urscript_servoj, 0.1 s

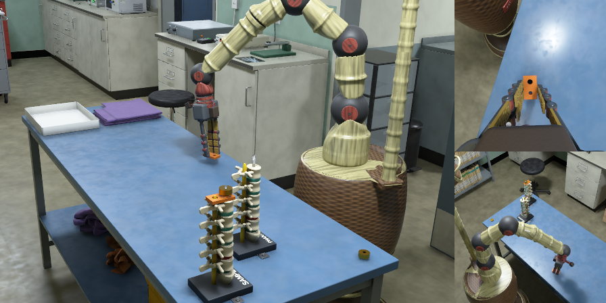R joints 27 5 38 93 4 51 -158, 469 -208 51, -9 11 -99, 79 62 0, 31. Torso joints 109. Base. Camera 923 1625 749, -25 -90 -35, -96 26 2
servoj([0.4755, 0.0853, 0.6678, 1.6268, 0.0731, 0.8914, -2.7631])
rq_move(195)
set_torso([0.109])
set_base([0.000, 0.000, 0.0000])

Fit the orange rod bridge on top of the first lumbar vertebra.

servoj([0.4155, 0.0090, 0.6309, 1.6630, 0.0867, 0.9631, -2.6597])
rq_move(218)
set_base([0.000, 0.000, -0.0002])
